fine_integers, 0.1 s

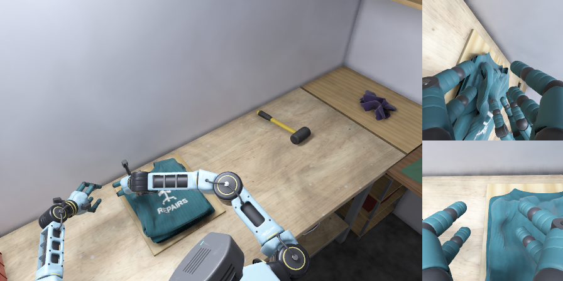R 717 7 1037, 70 11 -70, 7 -99 -9, 59, tips 19 -38 131, 19 38 131, -19 37 131, -19 -38 131. L 741 132 1045, 54 -65 -53, 35 -40 85, 41, tips 18 28 131, 19 -29 131, -19 -29 131, -19 29 131. Base. Camera -151 128 2049, 61 -37 -71, -56 -83 -5
71697,731,103650,-28026,-445,-11636,5939,1857,-3805,13115,1857,3754,13121,-1857,3744,13115,-1857,-3758,13127,74101,13178,104503,20230,7454,4002,4080,1839,2843,13129,1857,-2857,13089,-1857,-2866,13086,-1857,2854,13101,0,0,0

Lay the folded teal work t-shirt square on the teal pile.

71405,-358,105147,-28255,-559,-11065,7060,1857,-4505,13115,1857,4454,13121,-1857,4444,13115,-1857,-4458,13127,74110,13168,104502,20234,7457,4004,4079,1839,2911,13130,1857,-2906,13093,-1857,-2904,13089,-1857,2827,13099,1,5,4
